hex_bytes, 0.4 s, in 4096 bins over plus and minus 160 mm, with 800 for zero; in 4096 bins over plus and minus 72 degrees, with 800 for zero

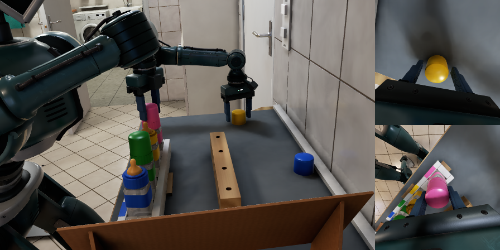R -135 343 916, 0 100 1, 55 -1 83, 49. L 149 472 1156, 1 100 0, -96 1 -29, 69. Base. Camera 509, -3 39 92, 100 8 0

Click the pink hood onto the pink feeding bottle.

800800800800800800A148047EA80D8008008005EA800800800
